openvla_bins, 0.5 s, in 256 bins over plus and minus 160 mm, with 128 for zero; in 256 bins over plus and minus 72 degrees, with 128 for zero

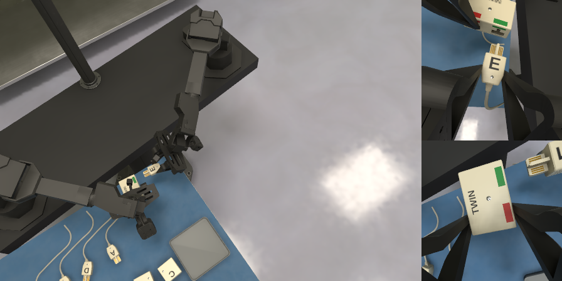R -246 177 1063, -19 1 98, 88 -44 18, 54. L -176 88 1089, -51 59 63, -47 -80 37, 29. Camera 1127, -2 -41 -91

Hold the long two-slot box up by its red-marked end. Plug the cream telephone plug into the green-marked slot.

128 128 128 128 128 128 171 121 139 131 129 126 129 73
